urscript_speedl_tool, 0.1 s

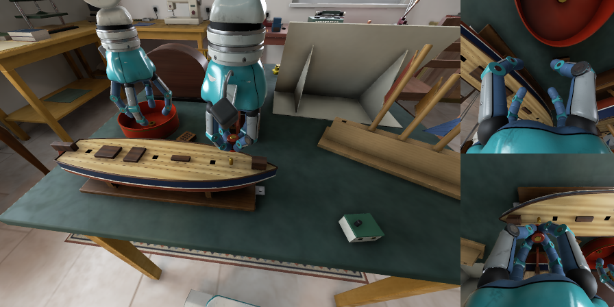R 5 182 217, 0 100 2, -62 -2 79, 9, tips 0 -11 122, 11 0 123, 0 12 123, -11 0 123. L -187 201 346, 0 100 0, -11 0 99, 59, tips 0 36 123, 36 0 123, 0 -36 123, -36 0 123. Base. Head 12 44. Camera 320, 0 70 72, 100 0 0

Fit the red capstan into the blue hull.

speedl(in_tool([-0.003, 0.009, 0.025, 0.00, 0.00, 0.00]), a=5) # right
rq_move(255) # right
set_thumb([0.000, 0.000, 0.000]) # right
set_index([0.000, 0.000, 0.000]) # right
set_middle([0.000, 0.000, 0.000]) # right
set_ring([0.000, 0.000, 0.000]) # right
speedl(in_tool([-0.132, 0.079, 0.039, 0.00, 0.00, 0.55]), a=5) # left
rq_move(138) # left
set_thumb([0.000, 0.000, 0.000]) # left
set_index([0.000, 0.000, 0.000]) # left
set_middle([0.000, 0.000, 0.000]) # left
set_ring([0.000, 0.000, 0.000]) # left
set_base([0.000, 0.000, 0.00])
set_head([0.00, 0.00])
